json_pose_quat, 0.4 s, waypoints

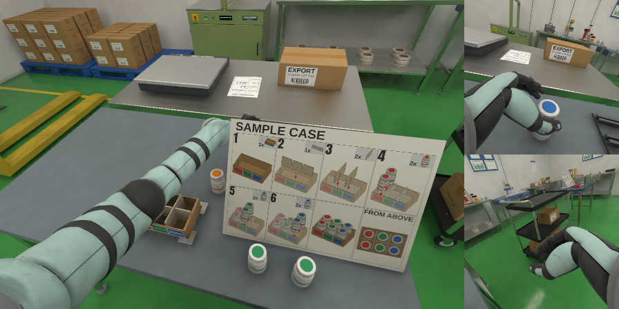R 535 -365 170, 76 31 -57, 38 -92 0, 14, tips 12 26 104, 18 53 106, 4 52 105. L 766 171 81, 39 -74 -55, -89 -46 0, 53, tips 13 -6 104, 18 -72 105, 3 -72 106. Base. Head 20 36. Camera 155 29 568, 66 28 -70, 34 -94 -5
{"right": {"position": [0.535, -0.365, 0.170], "rotation": [0.090, -0.870, -0.173, -0.452], "gripper": 0.014, "thumb": [0.012, 0.026, 0.104], "index": [0.018, 0.053, 0.106], "middle": [0.004, 0.052, 0.105]}, "left": {"position": [0.766, 0.171, 0.081], "rotation": [0.247, 0.753, -0.455, 0.406], "gripper": 0.053, "thumb": [0.013, -0.006, 0.104], "index": [0.018, -0.072, 0.105], "middle": [0.003, -0.072, 0.106]}, "base": [0.000, 0.000, 0.000], "head": [0.350, 0.627]}

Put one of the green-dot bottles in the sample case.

{"right": {"rotation": [0.089, -0.870, -0.174, -0.452]}, "left": {"position": [0.770, 0.167, 0.070], "rotation": [0.246, 0.754, -0.454, 0.406], "gripper": 0.038, "thumb": [0.013, -0.013, 0.105], "index": [0.018, -0.064, 0.105], "middle": [0.003, -0.063, 0.106]}}
